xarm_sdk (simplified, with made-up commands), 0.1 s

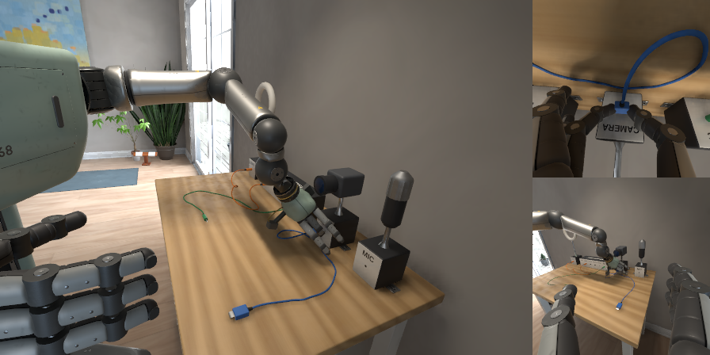R 420 -234 274, 56 82 -7, 83 -56 4, 126, tips 0 -75 145, 23 74 147, 0 74 147, -23 74 147. L 686 210 51, 56 27 -78, -46 88 -3, 14, tips 0 17 144, 23 -77 145, 0 -14 146, -23 -78 145. Base. Camera 581 -414 426, -6 93 -35, 99 9 6
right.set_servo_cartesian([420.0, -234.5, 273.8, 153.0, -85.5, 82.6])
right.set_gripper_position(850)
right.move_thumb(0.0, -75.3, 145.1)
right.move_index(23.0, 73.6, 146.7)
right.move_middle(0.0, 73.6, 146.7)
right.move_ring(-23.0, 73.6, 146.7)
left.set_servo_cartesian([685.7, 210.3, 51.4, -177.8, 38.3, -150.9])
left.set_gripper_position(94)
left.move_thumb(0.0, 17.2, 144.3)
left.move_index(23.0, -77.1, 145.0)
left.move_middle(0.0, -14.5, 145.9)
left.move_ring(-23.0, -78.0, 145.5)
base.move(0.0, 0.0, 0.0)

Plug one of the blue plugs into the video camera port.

right.set_servo_cartesian([420.4, -234.3, 273.7, 152.2, -85.5, 83.3])
left.set_servo_cartesian([690.0, 212.5, 51.9, -177.7, 38.5, -150.8])
left.set_gripper_position(0)
left.move_thumb(0.0, -18.3, 121.7)
left.move_index(23.0, -77.4, 144.8)
left.move_middle(0.0, 36.0, 103.4)
left.move_ring(-23.0, -77.8, 145.6)
base.move(0.1, 0.0, 0.0)
